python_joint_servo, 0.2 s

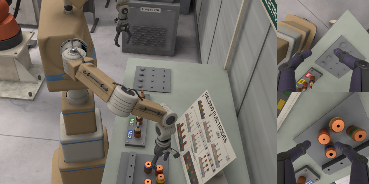R joints 90 61 -123 75 -57 8 -109, 361 -529 94, 0 0 -100, -82 -58 0, 52, tips 0 -35 146, 0 34 147. L joints 112 46 -119 128 -71 4 15, 309 298 221, 0 0 -100, 89 45 0, 49, tips 0 33 146, 0 -33 147. Torso joints 657. Base. Camera 69 -1307 1245, 16 73 -66, 98 -18 4
right.servo_j([1.562, 1.071, -2.144, 1.312, -0.997, 0.133, -1.902])
right.gripper.move(0.052)
right.move_thumb(0.000, -0.035, 0.146)
right.move_index(0.000, 0.034, 0.147)
left.servo_j([1.957, 0.812, -2.071, 2.229, -1.241, 0.072, 0.264])
left.gripper.move(0.049)
left.move_thumb(0.000, 0.033, 0.146)
left.move_index(0.000, -0.033, 0.147)
torso.move(0.657)
base.move(0.000, 0.000, 0.000)

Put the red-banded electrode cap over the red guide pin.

right.servo_j([1.529, 1.060, -2.145, 1.291, -0.966, 0.136, -1.906])
right.move_index(0.000, 0.035, 0.146)
left.gripper.move(0.050)
